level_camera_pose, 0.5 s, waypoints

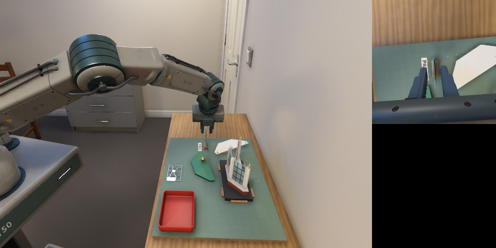R 77 458 735, 2 94 34, 100 0 -4, 22. Camera 554, 0 51 86, 100 1 0
R519614434502594534600500496022

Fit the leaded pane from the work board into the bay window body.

R519616434502594534600500496000
